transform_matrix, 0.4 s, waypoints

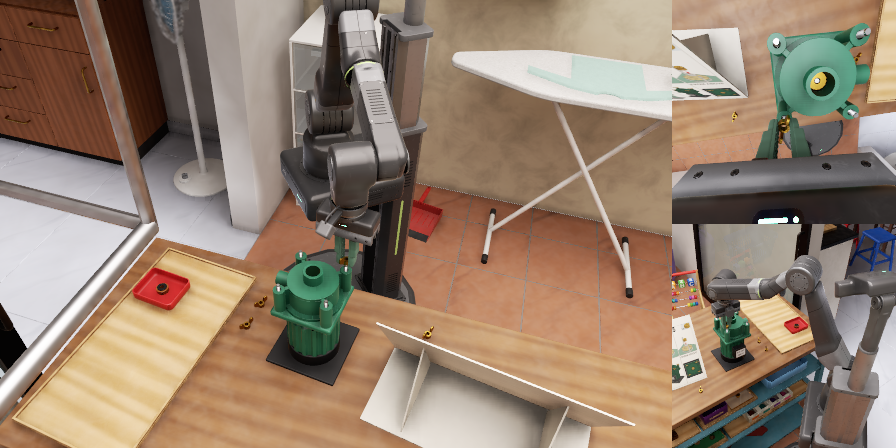R 231 516 257, 0 0 -100, 70 -72 0, 14. Base. Camera 553 1203 1037, -29 -68 -67, -92 38 2
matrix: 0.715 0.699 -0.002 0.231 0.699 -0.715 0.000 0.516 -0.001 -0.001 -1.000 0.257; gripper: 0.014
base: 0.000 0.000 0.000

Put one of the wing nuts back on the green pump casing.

matrix: 0.716 0.698 0.000 0.231 0.698 -0.716 0.001 0.515 0.001 -0.001 -1.000 0.254; gripper: 0.000
base: 0.001 0.000 0.000
